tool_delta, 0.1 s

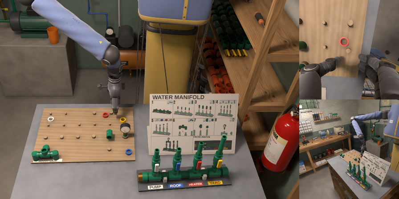R -122 1210 1252, 0 100 1, -9 -1 100, 49, tips 0 -36 176, 15 36 178, -15 35 178. Base. Camera 2092, 3 68 73, 100 -5 0

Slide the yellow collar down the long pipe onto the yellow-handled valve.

R497495500500500506501t500500500i500500500m500501500
